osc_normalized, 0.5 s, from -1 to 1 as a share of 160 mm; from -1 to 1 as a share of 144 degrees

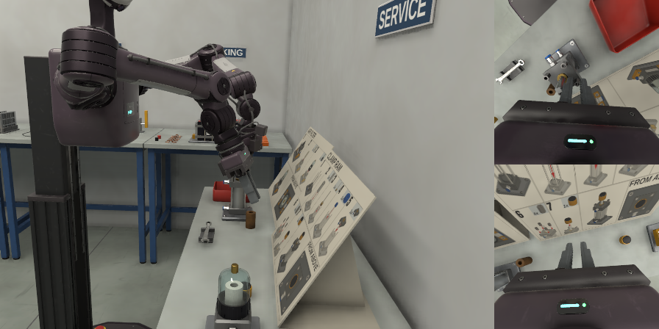R 514 -301 165, 45 -8 -89, -18 -98 -1, 15. L 493 21 142, 0 0 -100, 62 78 0, 14. Base. Camera 484 -1218 462, 1 97 -23, 100 0 4

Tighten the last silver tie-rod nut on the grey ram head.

[0.001, 0.000, -0.001, 0.000, 0.000, 0.000, 0.73, 0.001, -0.003, 0.004, 0.002, -0.001, 0.092, 1.00, 0.000, 0.000, 0.000]
